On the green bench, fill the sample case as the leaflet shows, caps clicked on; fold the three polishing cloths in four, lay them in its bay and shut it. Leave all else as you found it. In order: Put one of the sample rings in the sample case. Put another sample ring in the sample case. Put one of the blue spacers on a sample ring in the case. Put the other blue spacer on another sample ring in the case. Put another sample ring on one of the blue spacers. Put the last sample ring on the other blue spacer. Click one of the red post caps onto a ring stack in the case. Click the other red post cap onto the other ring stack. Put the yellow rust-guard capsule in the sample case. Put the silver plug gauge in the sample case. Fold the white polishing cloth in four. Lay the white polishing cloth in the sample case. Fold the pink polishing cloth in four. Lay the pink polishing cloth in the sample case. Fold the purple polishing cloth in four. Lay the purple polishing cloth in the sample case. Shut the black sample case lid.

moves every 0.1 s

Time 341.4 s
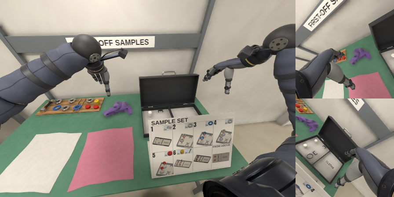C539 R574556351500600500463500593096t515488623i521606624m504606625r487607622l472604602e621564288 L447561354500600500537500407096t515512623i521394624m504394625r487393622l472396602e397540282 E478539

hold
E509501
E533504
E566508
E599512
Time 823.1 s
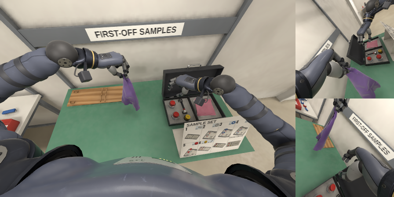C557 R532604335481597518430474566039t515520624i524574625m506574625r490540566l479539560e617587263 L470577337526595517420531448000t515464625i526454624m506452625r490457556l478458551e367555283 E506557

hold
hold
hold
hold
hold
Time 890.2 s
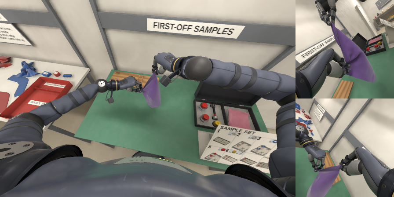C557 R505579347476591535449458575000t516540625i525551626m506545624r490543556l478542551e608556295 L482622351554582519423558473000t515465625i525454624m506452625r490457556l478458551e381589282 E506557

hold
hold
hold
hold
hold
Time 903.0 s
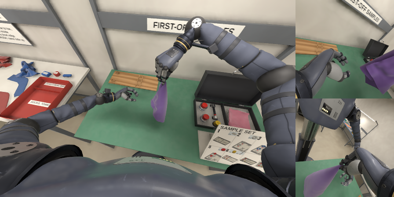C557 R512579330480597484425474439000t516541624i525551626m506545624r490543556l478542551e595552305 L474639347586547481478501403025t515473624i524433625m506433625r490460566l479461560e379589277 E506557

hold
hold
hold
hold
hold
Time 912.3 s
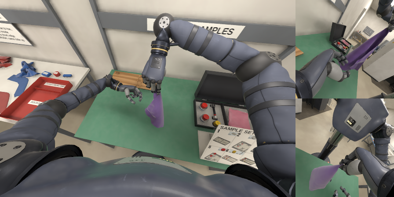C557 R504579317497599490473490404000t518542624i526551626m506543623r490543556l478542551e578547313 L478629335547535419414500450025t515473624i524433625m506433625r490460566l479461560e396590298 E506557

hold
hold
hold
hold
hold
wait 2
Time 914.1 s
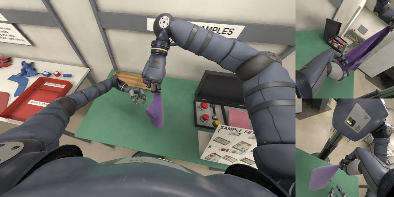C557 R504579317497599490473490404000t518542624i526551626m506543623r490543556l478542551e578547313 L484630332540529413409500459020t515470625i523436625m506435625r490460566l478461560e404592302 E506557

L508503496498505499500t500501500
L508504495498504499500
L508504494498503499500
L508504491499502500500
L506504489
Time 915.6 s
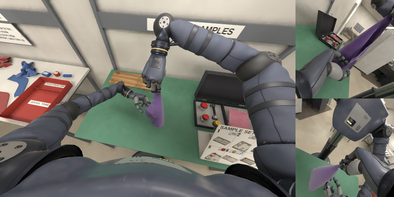C557 R504579317497599490473490404000t518542624i526551626m506543623r490543556l478542551e577547313 L491634321534526409406500465020t515471624i523436625m506435625r490460566l478461560e406596300 E506557

hold
hold
hold
hold
hold
hold
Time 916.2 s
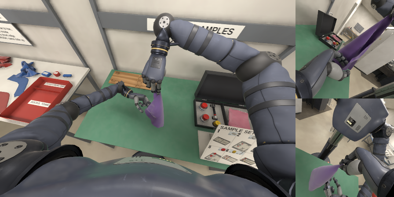C557 R504579317497599490473490404000t518542624i526551626m506543623r490543556l478542551e577547313 L491634321534526409406500465020t515471624i523436625m506435625r490460566l478461560e406596300 E506557

hold
hold
hold
hold
hold
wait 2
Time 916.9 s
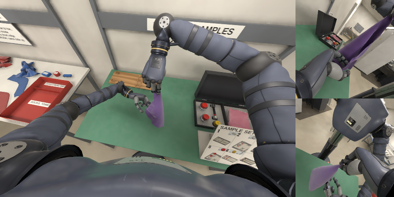C557 R504579317497599490473490404000t518542624i526551626m506543623r490543556l478542551e577547313 L491634321534526409406500465020t515471624i523436625m506435625r490460566l478461560e406596300 E506557

hold
hold
hold
hold
hold
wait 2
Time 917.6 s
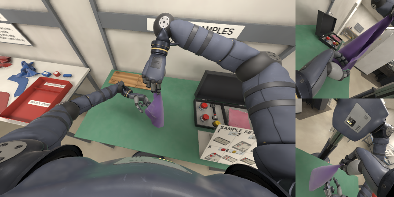C557 R504579317497599490473490404000t518542624i526551626m506543623r490543556l478542551e577547313 L491634321534526409406500465020t515471624i523436625m506435625r490460566l478461560e406596300 E506557

hold
hold
hold
hold
hold
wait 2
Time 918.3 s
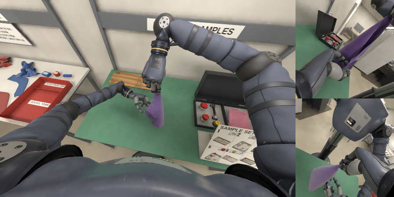C557 R504579317497599490473490404000t518542624i526551626m506543623r490543556l478542551e577547313 L491634321534526409406500465020t515471624i523436625m506435625r490460566l478461560e406596300 E506557

hold
hold
hold
hold
hold
hold
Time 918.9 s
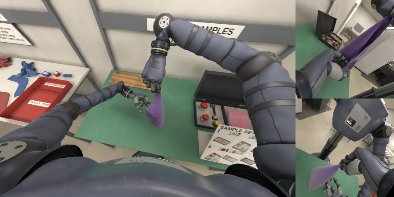C557 R504579317497599490473490404000t518542624i526551626m506543623r490543556l478542551e577547313 L491634321534526409406500465020t515471624i523436625m506435625r490460566l478461560e406596300 E506557

hold
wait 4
Lt500495500i500504500m500504500
hold
Lt500495500i500504500m500505500
Lt500495500i500504500m500505500
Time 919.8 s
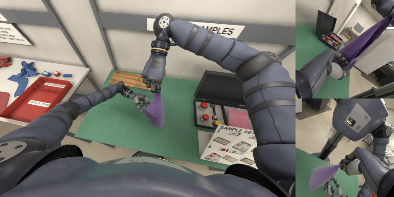C557 R504579317497599490473490404000t518542624i526551626m506543623r490543556l478542551e577547313 L491634321534526409406500465012t515467625i523440625m506439625r490460566l478461560e406596300 E506557

Lt500495500i500504500m500505500
Lt500495500i500505500m500505500
Lt500495500i500505500m500505500
Lt500495500i500505500m500505500
Lt500495500i500505500m500505500
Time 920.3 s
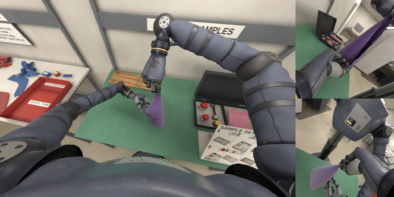C557 R504579317497599490473490404000t518542624i526551626m506543623r490543556l478542551e577547313 L491634321534526409406500465000t515460625i524445625m506446625r490460566l478461560e406596300 E506557

Lt500493500i500506500m500505500
Li500506499m500506499
Lt500493498i499504499m500504498
Lt501479493i497511496m499512495r500500498l501500498
Lt503469487i495515493m498516491r500500497l501500497
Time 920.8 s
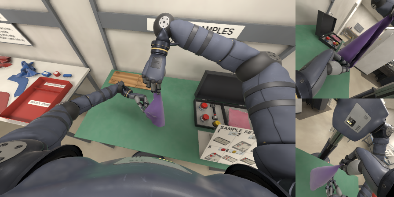C557 R504579317497599490473490404000t518542624i526551626m506543623r490543556l478542551e577547313 L491634321534526409406500465000t515461626i524449626m507448627r490460566l479461560e406596300 E506557

Lt504464484i494517492m497518490
Lt504463484m497518490r500500497l501500497
Lr500500497
Li492514494l501500497
Lr500500497
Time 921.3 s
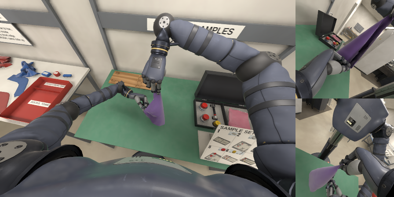C557 R504579317497599490473490404000t518542624i526551626m506543623r490543556l478542551e577547313 L491634321534526409406500465000t516457626i528451625m507449627r490460561l479461555e406596300 E506557

Ll500500498
Lr500499497l500500498
Ll500499498
hold
Lr499499498l500499499
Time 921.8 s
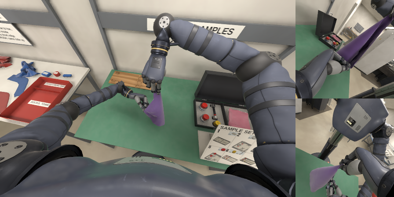C557 R504579317497599490473490404000t518542624i526551626m506543623r490543556l478542551e577547313 L491634321534526409406500465000t516457626i527451625m506450627r491459558l479460552e406596300 E506557

Ll500499499
hold
Lr500498499l500499499
hold
hold
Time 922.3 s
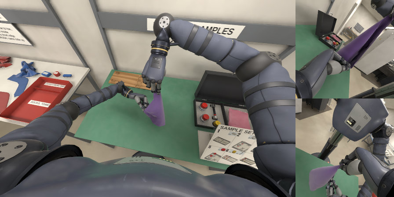C557 R504579317497599490473490404000t518542624i526551626m506543623r490543556l478542551e577547313 L491634321534526409406500465000t516457626i527451625m506450627r490457556l478459551e406596300 E506557

hold
hold
hold
hold
hold
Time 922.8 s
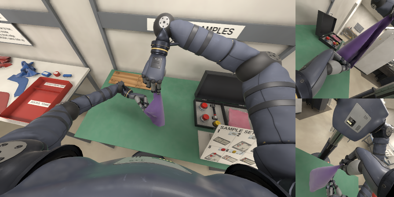C557 R504579317497599490473490404000t518542624i526551626m506543623r490543556l478542551e577547313 L491634321534526409406500465000t516457626i527451625m506450627r490457556l478459551e406596300 E506557

hold
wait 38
Li492515493
hold
hold
Li495518492
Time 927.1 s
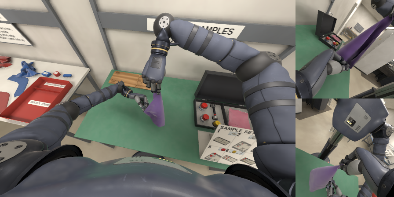C557 R504579317497599490473490404000t518542624i526551626m506543623r490543556l478542551e577547313 L491634321534526409406500465000t514457625i522449626m506451626r490457556l478459551e406596300 E506557

hold
hold
Li494517492
hold
hold
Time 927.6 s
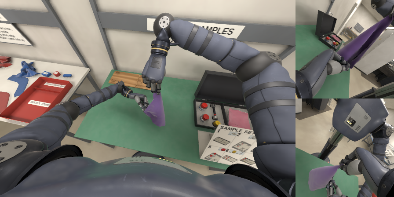C557 R504579317497599490473490404000t518542624i526551626m506543623r490543556l478542551e577547313 L491634321534526409406500465000t516457626i525449626m506452626r490457556l478459551e406596300 E506557

hold
hold
hold
hold
hold
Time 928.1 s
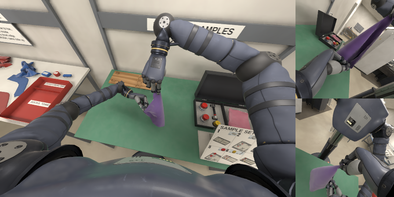C557 R504579317497599490473490404000t518542624i526551626m506543623r490543556l478542551e577547313 L491634321534526409406500465000t516457625i525449626m506452626r490457556l478459551e406596300 E506557

hold
hold
hold
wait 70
R500502499500501500500 L497499502502500500500
R500505499501502500500 L494498506504500501500
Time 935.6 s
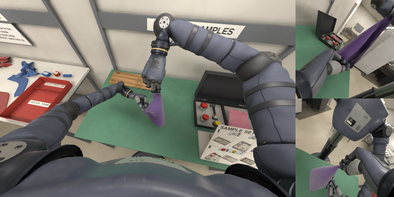C557 R504579316497599490472490404000t518542624i526551626m506543623r490543556l478542551e578547313 L490634322534527410406500465000t516457625i525449626m506452626r490457556l478459551e406596300 E506557

R500507499501503500500 L492497509507499502500
R500508499501504499500 L491496510509499503500
R500510499501504499500 L490494512510499503500e488486504
R501511499501504499500 L488493513511499503500
R501511499502505499500m499493495 L488494513512498504500
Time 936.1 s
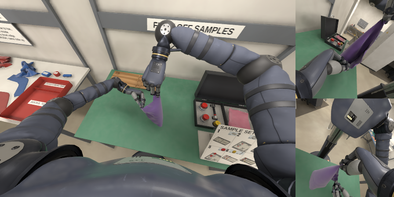C557 R504584316498600492466492406000t518542624i526552626m506541622r490543556l478542551e580549312 L485632328534543416407502464000t516457625i525449626m506452626r490457556l478459551e401590301 E506557

R500510499502505499500 L489494512512498504500
R500510498502505500500e505502498 L489493512512499503500
R500511498502505499500e507502497 L490492512512499503500
R501511499501505499500e505501498 L490493511512498504500
R500511499501505499500e504504498 L491493510511498504500
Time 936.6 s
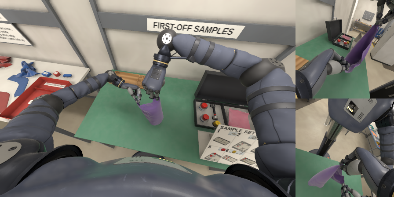C557 R504589316499600496458496409000t518542624i526552626m505541622r490543556l478542551e583551311 L480630334532561428408503462000t516457625i525449626m506453626r490457556l478459551e394584301 E506557

R500511499502505499500e506505497 L491493511511499503500
R500511499502504500500e506504497 L491493510512499503500
R501511499502505500500 L492493509512499504500
R501511498501505499500 L492492509512498504500
R500511498501505499500 L493492509512498503500
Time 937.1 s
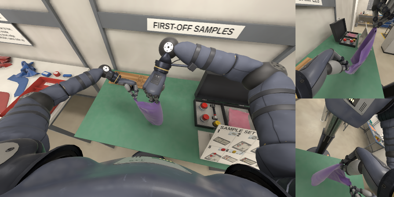C557 R504596315500600499449499414000t518542624i526552626m505541622r490543556l478542551e586553310 L474627341529579445409506460000t516456625i525449626m506453625r490457556l478459551e388579299 E506557

R500511499502505499500 L493492508511499503500
R500511499502505499500 L494492508511499504500
R500511499502505499500 L494492508512499504500
R501511499502504499500 L494492508512499503500
R501510499501504499500 L494491507512498503500
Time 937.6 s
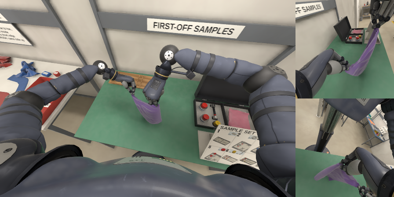C557 R505602315503600502441503419000t518542624i526552626m505540621r490543556l478542551e588556309 L470623347525590464409509459000t516456625i525449626m506453625r490457556l478459551e384574297 E506557

R500510499501505499500 L495491507512498504500
R500511498502505500500 L495491507512499504500
R500511498502505500500 L495491506511499503500
R500511499501505499500 L495491506511499503500
R500511499501505499500e502500499 L496491506512499504500
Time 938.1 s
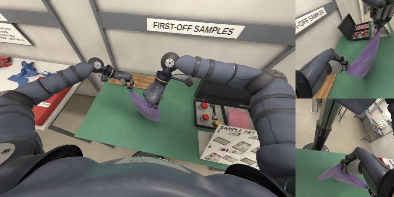C557 R505608315504600504434506425000t518542624i526552626m505540621r490543556l478542551e590558307 L467618351519597485409512459000t516456625i525449626m506453625r490457556l478459551e379570295 E506557

R500511499502505499500 L496491506512498504500e492488496
R501509499502504499500 L497491505510498503500e494490497
R501508499501503499500 L497493503508499502500
R500506499501503500500 L499495502507500502500
R500505499501502500500 L499496502505500502500
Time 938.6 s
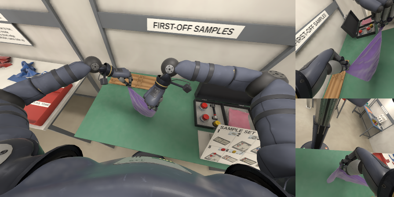C557 R505613315506600506429509430000t518542624i526552626m505540621r490543556l478542551e591559307 L466614354514599503410514459000t516456625i526449626m506453625r490457556l478459551e377567293 E506557

hold
hold
hold
hold
hold
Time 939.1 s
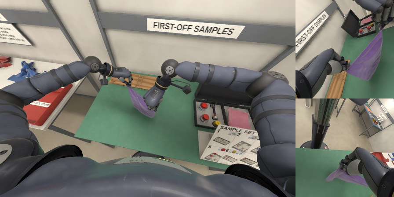C557 R505614314506600507429509431000t518543624i526552626m505540621r490543556l478542551e591559306 L466614354513599505410514460000t517456625i526449626m506453625r490457556l478459551e376566293 E506557

hold
hold
hold
hold
hold
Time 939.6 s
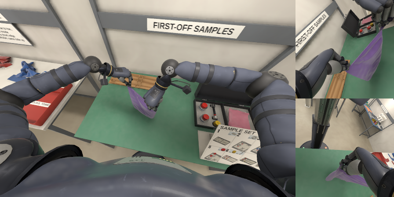C557 R505614314506600507429509431000t518543624i526552626m505540621r490543556l478542551e591559306 L466614354513599505410514460000t517456625i526449626m506453625r490457556l478459551e376566293 E506557

hold
hold
hold
hold
hold
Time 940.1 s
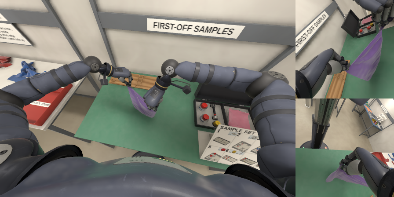C557 R505614314506600507429509431000t518543624i526552626m505540621r490543556l478542551e591559306 L466614354513599505410514460000t517456625i526449626m506453625r490457556l478459551e376566293 E506557

hold
hold
hold
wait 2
R501498499501502500500 L499499501
R501496499502504501500 L499497501
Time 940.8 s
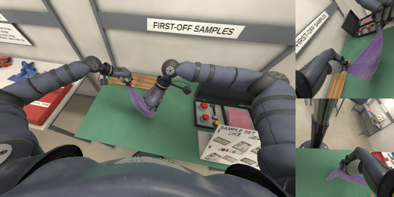C557 R505613314506600508427510432000t518543624i526552626m505540621r490543556l478542551e592559306 L466613354513599505410514460000t517456625i526449626m506453625r490457556l478459551e376566293 E506557

R501495499504505503500 L499495500
R501494498505506503500 L500493500
R502492498506507504500 L500492500
R501491498507508504500 L500491500
R501491499507508504500 L500491500
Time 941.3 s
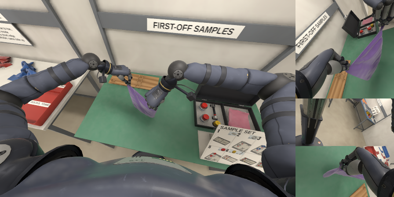C557 R505610314501598518419511443000t518543624i526552626m505540621r490543556l478542551e598557303 L466610354513599505410514460000t517456625i526449626m506453625r490457556l478459551e376565293 E506557

R500491499507508504500 L500491500
R500491498507509505500 L500492500
R501492498507509505500 L500492500
R501492499507508504500 L500492499
R501492499506508504500 L500492499
